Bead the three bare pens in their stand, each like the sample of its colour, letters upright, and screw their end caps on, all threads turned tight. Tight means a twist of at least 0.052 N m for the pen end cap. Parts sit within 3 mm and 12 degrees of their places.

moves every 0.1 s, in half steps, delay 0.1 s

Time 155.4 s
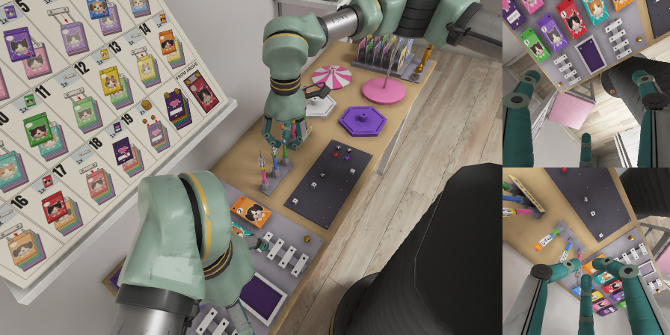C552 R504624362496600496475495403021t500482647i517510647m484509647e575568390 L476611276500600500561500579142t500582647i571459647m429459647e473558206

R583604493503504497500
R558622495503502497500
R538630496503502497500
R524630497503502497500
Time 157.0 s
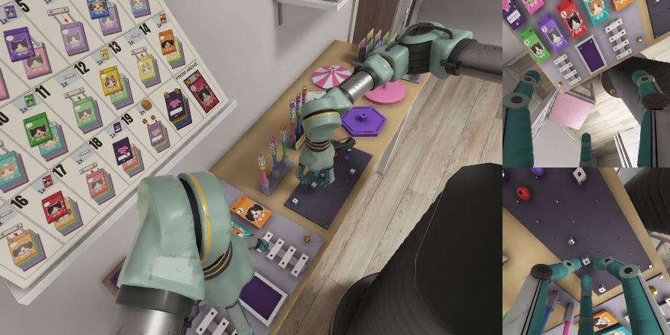C552 R523665361500600500472500404021t500482647i517510647m484509647e584594394 L476611276500600500561500579142t500582647i571459647m429459647e473558206

R501532498
R501528498
R502522501
R503512500
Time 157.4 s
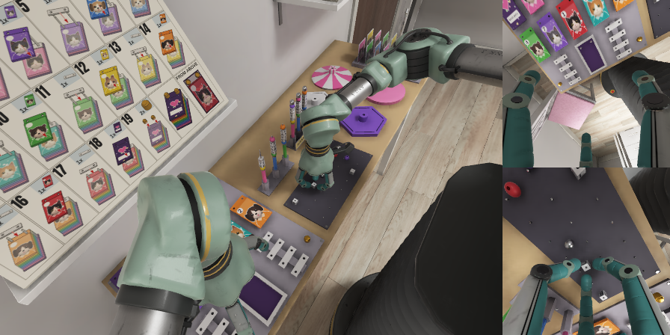C552 R523670361500600500471500404021t500482647i517510647m484509647e584597393 L476611276500600500561500579142t500582647i571459647m429459647e473558206

hold
hold
hold
Rt500504500i496497500m504498500
Rt500505500m505497500
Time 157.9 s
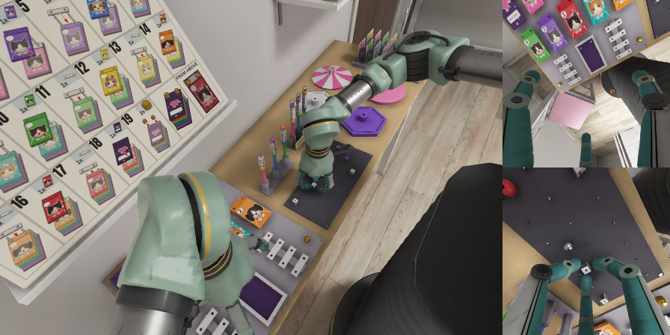C552 R523671361500600500472500404021t500482647i516510647m484509647e584598393 L476611276500600500561500579142t500582647i571459647m429459647e473558206

Rt500505500i495497500
Rt500505500i495497500m505497500
Rt500500499i495497500m501499500
Rt500499499i497498499m500499499
